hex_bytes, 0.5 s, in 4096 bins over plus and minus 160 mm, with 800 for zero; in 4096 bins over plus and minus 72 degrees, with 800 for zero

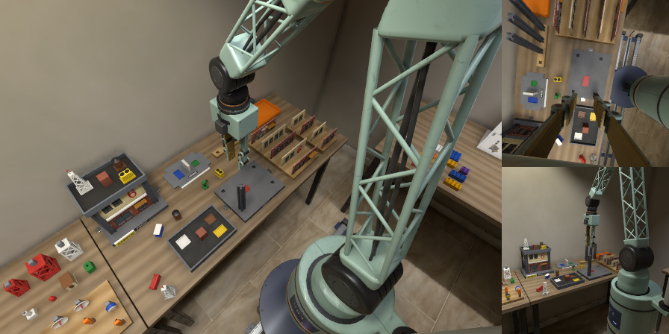R -46 679 539, -1 100 -1, 71 0 -71, 44. Base. Camera 930, 1 80 60, 100 -1 0

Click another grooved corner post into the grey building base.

B7322B7B27FB8057FFBFA800800800
